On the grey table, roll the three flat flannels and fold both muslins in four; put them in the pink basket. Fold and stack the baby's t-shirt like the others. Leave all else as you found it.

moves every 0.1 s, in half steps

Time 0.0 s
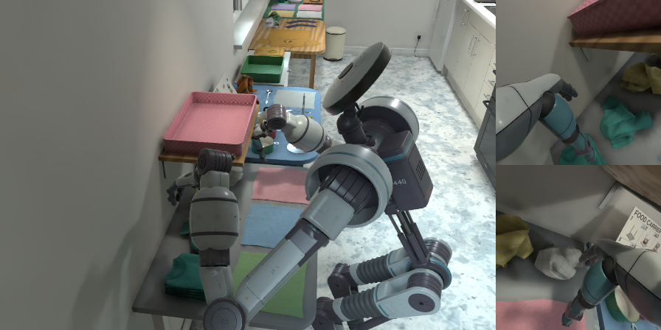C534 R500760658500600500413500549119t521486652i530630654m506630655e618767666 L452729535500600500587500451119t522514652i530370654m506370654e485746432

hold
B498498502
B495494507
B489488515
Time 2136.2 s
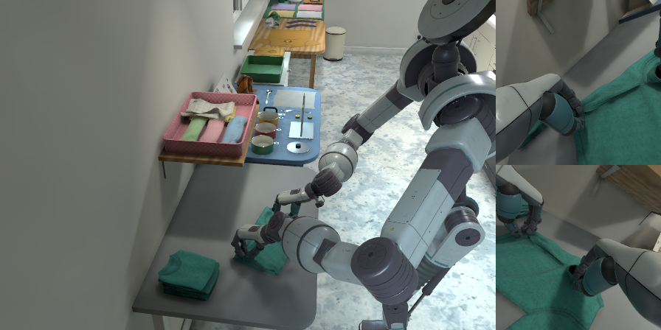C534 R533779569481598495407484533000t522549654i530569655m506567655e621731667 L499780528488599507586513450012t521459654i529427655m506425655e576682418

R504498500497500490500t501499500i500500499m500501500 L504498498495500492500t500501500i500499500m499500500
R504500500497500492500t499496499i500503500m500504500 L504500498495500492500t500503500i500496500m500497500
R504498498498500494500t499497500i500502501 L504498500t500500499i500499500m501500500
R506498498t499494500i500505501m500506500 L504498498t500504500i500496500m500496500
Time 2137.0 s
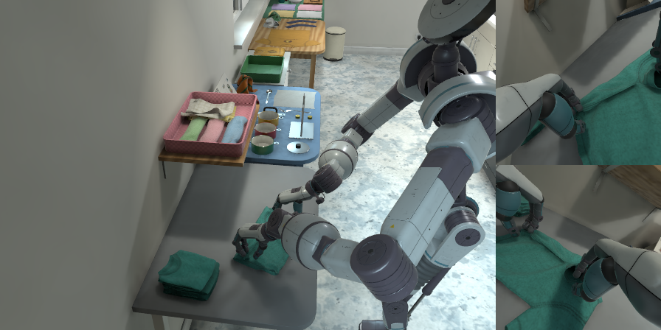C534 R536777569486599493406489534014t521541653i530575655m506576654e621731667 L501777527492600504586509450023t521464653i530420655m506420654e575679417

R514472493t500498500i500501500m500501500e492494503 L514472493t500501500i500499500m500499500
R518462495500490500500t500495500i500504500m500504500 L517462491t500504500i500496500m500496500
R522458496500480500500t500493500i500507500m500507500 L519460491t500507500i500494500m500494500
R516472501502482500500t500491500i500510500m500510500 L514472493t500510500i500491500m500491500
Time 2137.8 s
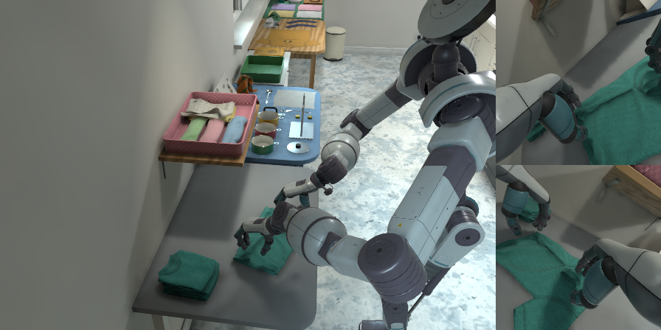C534 R540769568487599492403489524047t521524653i530592655m506592654e620727672 L505770525493600504586508450047t521476653i530408655m506408655e578674413

hold
hold
hold
hold
hold
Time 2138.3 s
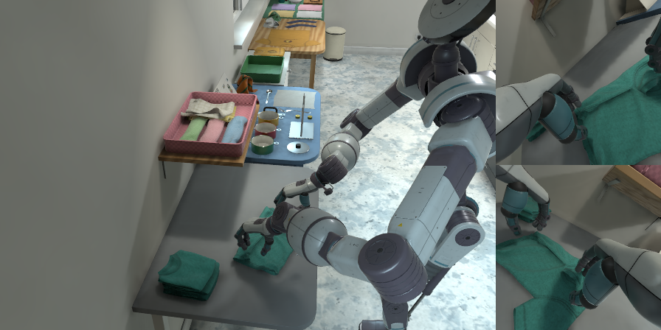C534 R540769568487599492403489524048t521524653i530592655m506592654e620727672 L505770525493600504586508450047t521476653i530408655m506408655e578674413

R515502489502498504500t500501500i500499500m500499500 L516500493500498500500t501500500i500501500m500501500
R533502480503496508500 L531498486498496500500
R544502475505494510500e516512493 L539498481e521492481
R542498475505494512500e514510493 L537494483500496500500e519488483
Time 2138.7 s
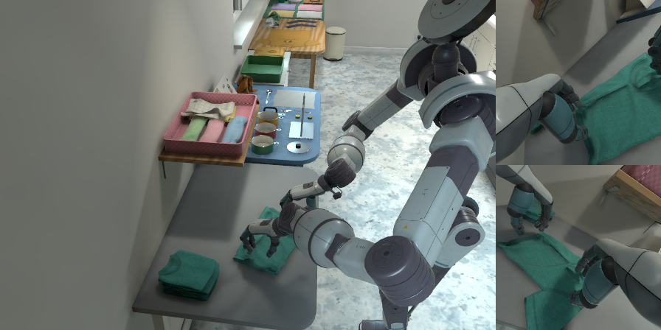C534 R546769564482598494404484521046t521525653i530592655m506591654e622729671 L511769522493600504587508452047t522476653i530409655m506408654e581674410

R540500475505494512500e513510491 L537498485500496498500
R540504475505494510500e515514489 L537500485500496498500
R540504475505494510500e515514489 L537502485
R540506475505494510500e515514489 L535502484500496500500
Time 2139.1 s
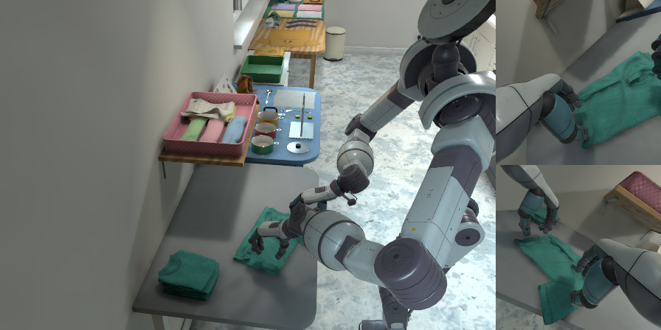C534 R554770559475597496404476516046t521525653i530591655m506591654e625732669 L518769519493600504588508454047t522476653i530409655m506409654e585672407

R539510477503496512500e517512491 L531506486498496498500
R537516479503496510500 L529512488
R533520482503494510500 L527514490500498498500
R531520480501494510500 L525516488
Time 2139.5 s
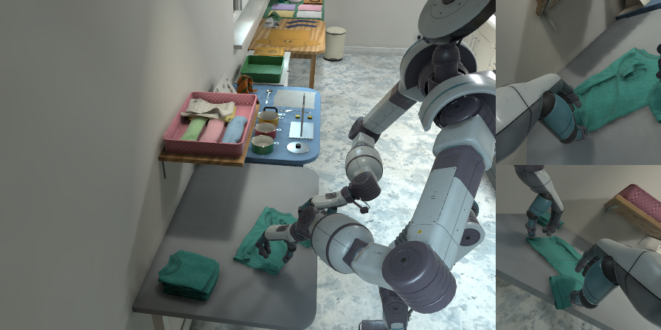C534 R561772555468595497406468512046t521525653i530591655m506591654e629734667 L524771517494600503590507456047t522476653i530409655m506409654e589672404

R531522480501496512500 L525518488500498500500
R533522478501496512500 L527518488500498498500
R531520480501494512500e516508493 L527516488500498498500
R531520482501494510500e512506495 L523514490498498498500
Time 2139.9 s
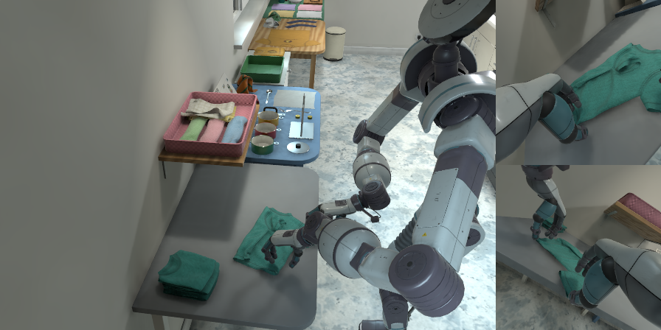C534 R567776551460592497408461509046t521525653i530591655m506591654e634737665 L530775514495600503590506457047t522476653i530409655m506409654e592673403

R519512489 L514510493498498500500
R508506495 L506506498
hold
L500500500
hold
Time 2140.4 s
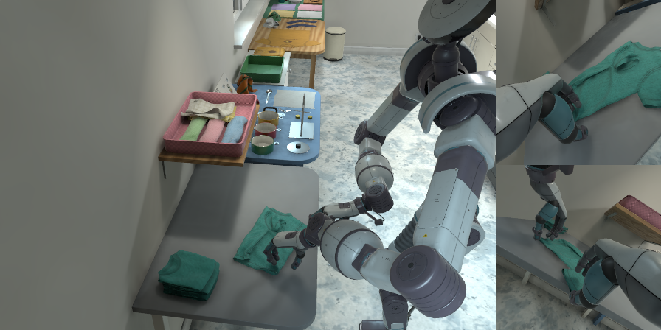C534 R569778550459591496409459508046t521525653i530591655m506591654e635737665 L531776514495600502591505458047t522476653i530409655m506409654e593674402

hold
R506514500504502506500 L498512500
R510530497509502511500t500501500i500498500m500499500 L496524502t500498500i500501500m500501500
R510538497507502514500t501504500 L498528502502500502500t500497500i500503500
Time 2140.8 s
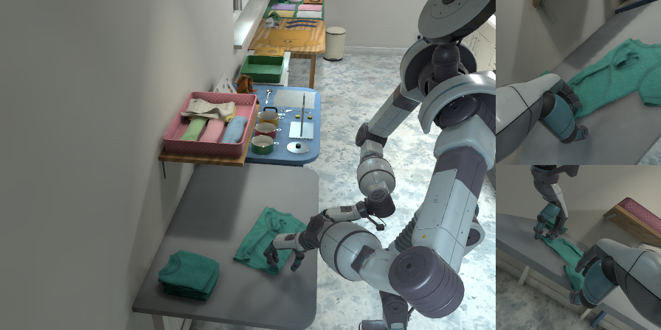C534 R570781550455589500411455507045t521525653i530590655m506591654e636738663 L531779514495600502591505458045t522475653i530409655m506409654e593675403

R502532500503502516500t500501500i500499500 L498522502t500499500m500501500
R498524502501500514500e504502496 L498518500t500499500
R496518500501500510500t500507499i500495499m500497500e498500496 L496512502500500502500t500492499i500506499m500503499
R494508500501500508500t500501500i500499500m500499500 L494506502502500504500t500499500i500502500m500501500
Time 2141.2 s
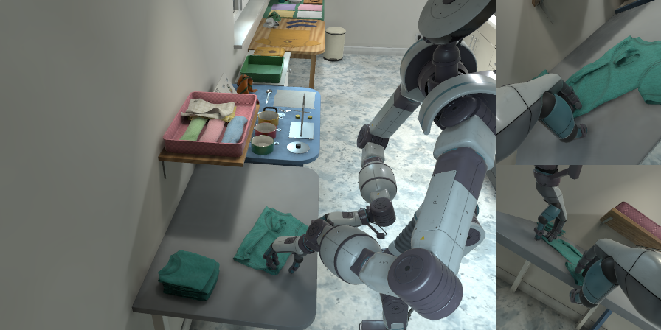C534 R569786550447585501415447508038t521530653i530587654m506589654e637739662 L530782514493600503590507458037t522470653i530415654m506411654e593677404

R496502500500500506500t500503500i500497500m500496500 L496504502502500504500t500498500i500503500m500504500
R496500500500500506500t500503500i500497500m500496500 L496502500502500504500t500498500i500502500m500504500
R494498500500500504500i500496500m500496500 L496502500i500504500m500505500
R494498500500500504500t500503500i500496500m500496500 L494502500500500504500t500496500i500504500m500504500
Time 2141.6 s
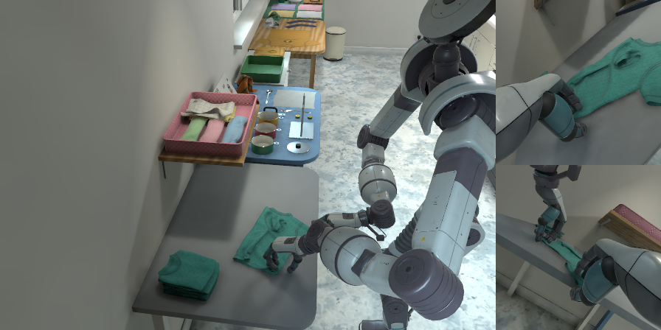C534 R568785550444583501417444507031t522532653i530584654m506584654e637739661 L529782515491600504590510458032t522469653i529418655m506416654e593678404

R494496500t500503500i500496500m500496500 L492502503500500504500i500504500m500504500
R494496500500500496500i500496500m500496500 L494502502502500504500t500497500i500504500m500504500
R492492501499500486500t500503500i500496500m500496500 L494504502502500504500t500496500i500504500m500504500
R490490501498500478500t500503500i500496500m500496500 L494504502502500504500t500496500i500504500m500504500
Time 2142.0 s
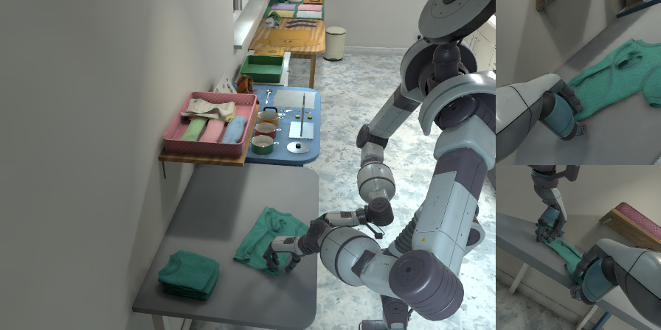C534 R567784550448586501415448507023t522535653i530579654m506579654e637739662 L528782515489599505590512458024t521466653i529423655m506421654e594678404

R490490501498500472500t500505500i500496500m500495500e482494505 L492504503t500494500i500504500m500504500
R490490501498500468500i500496500m500495500e476492504 L492502503i500503500m500504500
R488490501498500466500t500503500i500496500m500495500e474492504 L492502503500500500500t500495500i500504500m500504500
R486488501496500466500t499503500i500496500m500495500e474492500 L492502503498500498500t500495500i500505500m500504500
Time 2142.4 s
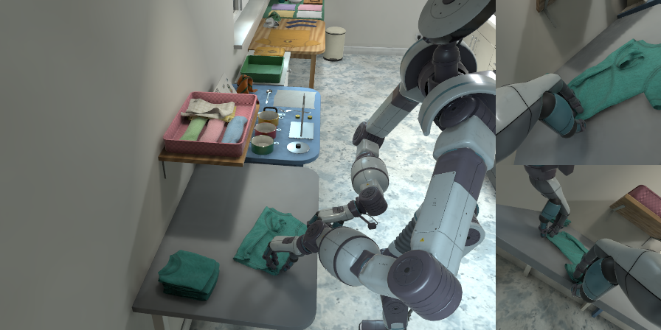C534 R566783550468595499405469508013t522540653i530574654m506573654e633738662 L527782516489599505590512458014t522461653i529427655m506426654e593679405

R488490501496500466500t499504500i500496500m500495500e474492498 L492500505t500496500i500506500m500504500
R490490501498500466500i500496500m500495500e474492496 L494500504498500496500t500495500i500506500m500505500
R490492501498500470500t500504500i500495500m500495500e476494496 L496498502498500494500t500495500i500506500m500505500
R494494500499500482500t500504500i500495500m500495500e484496497 Lt500495500i500506499m500505500
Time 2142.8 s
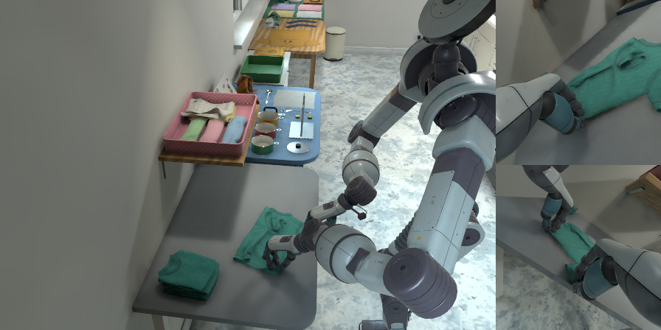C534 R564782550489599497401490508003t521544653i530568655m506567655e627736662 L526782516492600504590509458001t522455653i529434655m506432654e591679406

R500500500499500492500t500504500i500495500m500495500 L498500500t500495500i500506499m500505500
Rt500504500i500495500m500495500 Lt499495500m500505500
Rt500505500i500494500m500496500 Lt500495500m500505500
Rt500507500i500494499 Lt500494500m500504500
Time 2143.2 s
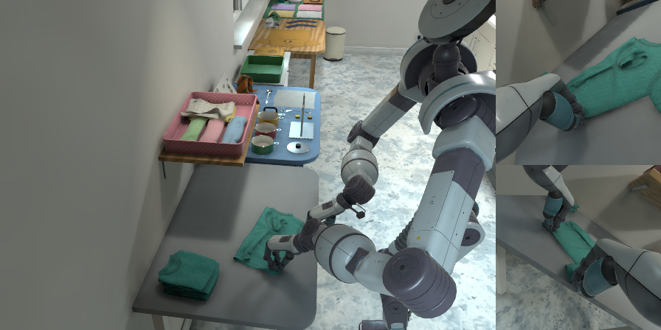C534 R565782550491600497401491508000t521545654i530565656m506563656e627736662 L526782516492600503590509458000t521451654i530438655m506438655e591679406

Rt501508498i499494498m500496498 L500500500t500493499
Rt502521493i499485494m501492496 Lt501485495i500510496m500504498
Rt504532487i498477491m501489494 L498500500t503474489i499518492m501508495
Rt504536485i498475489m501488494 Lt505467484i498523489m501510494
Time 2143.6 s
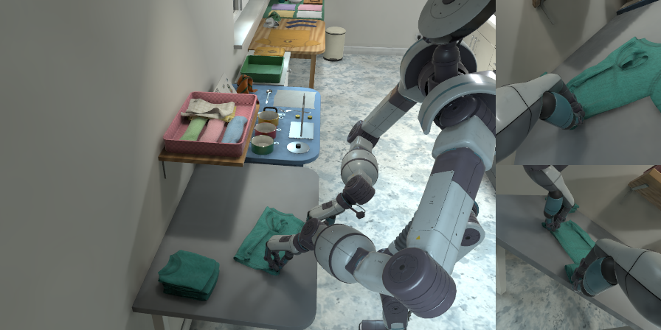C534 R565782550491600497401491508000t521547654i531564655m506561655e627736662 L525782516492600503590509458000t520448653i530437655m506441653e591679406

Lt505468485
Rm501489494 Lt505469486
hold
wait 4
R496490506500500498500 L496494498498500496500
